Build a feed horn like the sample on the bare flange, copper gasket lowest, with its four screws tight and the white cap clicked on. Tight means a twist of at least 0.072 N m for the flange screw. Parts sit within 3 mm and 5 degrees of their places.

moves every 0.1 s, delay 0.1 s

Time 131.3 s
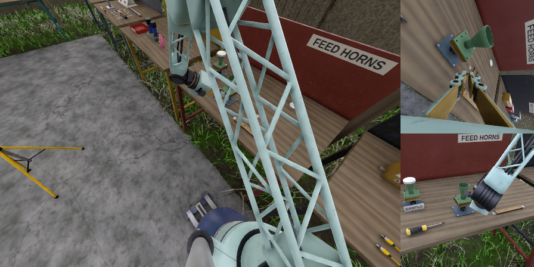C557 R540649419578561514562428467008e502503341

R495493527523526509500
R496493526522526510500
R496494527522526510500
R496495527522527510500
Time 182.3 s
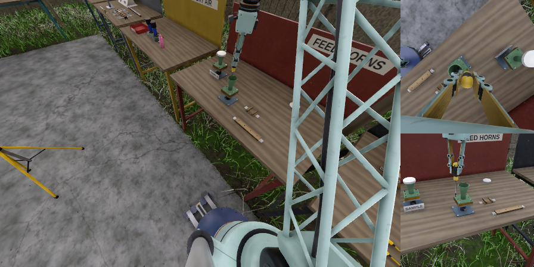C557 R555612458495600500517501599030e556494345

hold
hold
R501500499
hold
R501502500
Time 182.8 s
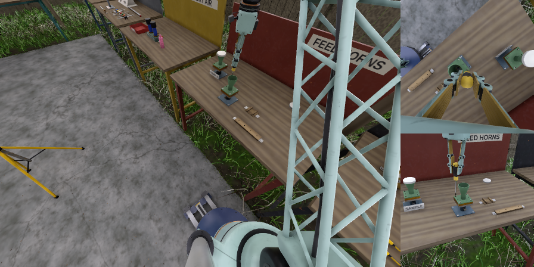C557 R555613458496600500517501599030e557494345

R501504500500499500500
R500506500
R500505500500501500500
R500503500500509500500
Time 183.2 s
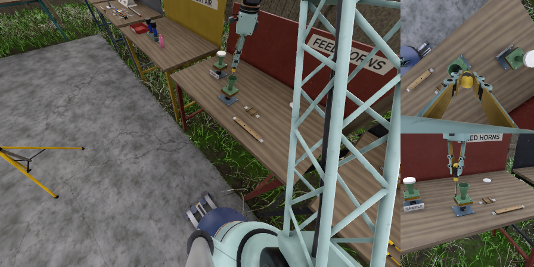C557 R556614458495600500516501599030e557494346

R500503500500518500500
R500503500500528499500
R500503500500536499500
R500503500500539500500
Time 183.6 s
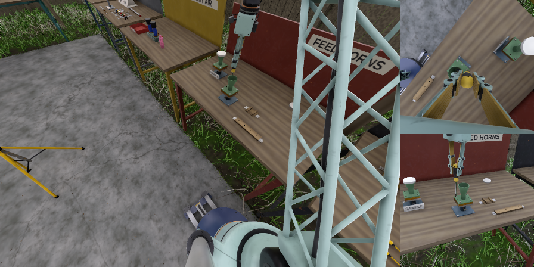C557 R556614458496600501541501591030e557494345

R501503500500540500500
R500503500500540500500
R500503500500539500500
R500503500500537500500
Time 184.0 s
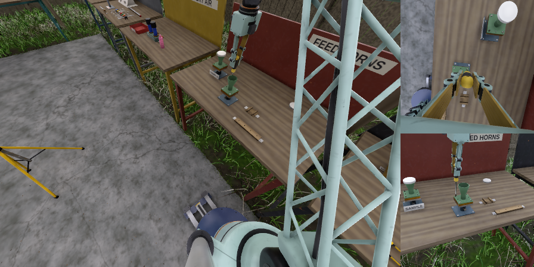C557 R556614458497600504585500553030e556492344

R501503501499528500500
R500503500500519500500
R500503500500515500500
R500503500500514500500
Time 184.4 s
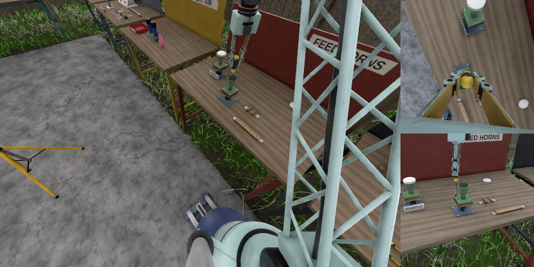C557 R556614458499600504599500514030e555492343

R500500501500500500500
R500500500500494500500
hold
hold
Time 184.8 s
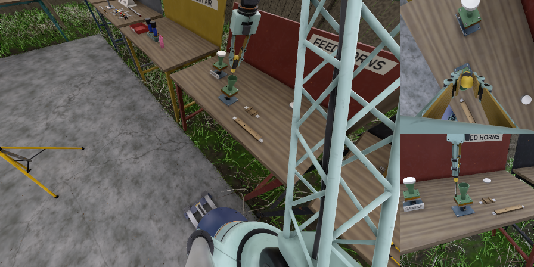C557 R556614459500600504600500510030e555492343

hold
R499501501500516500500
R499502501500529500500
R499502501500520500500
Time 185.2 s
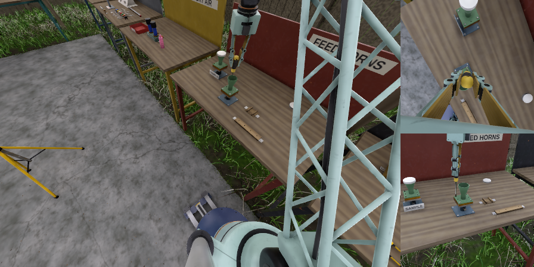C557 R556614459500600504600500500030e555492343

R500502501501508500500
hold
R500502500
R500501500
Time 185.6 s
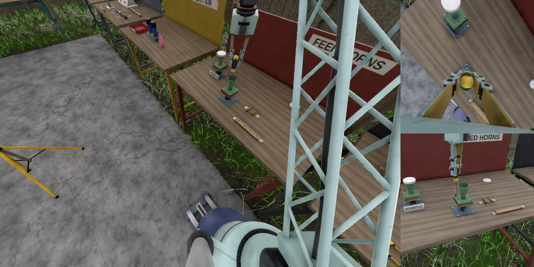C557 R556614459501600504598499483030e554492343

R500497500500500501500
R500492500500499501500
R499491500500495500500
R498496500500491500500
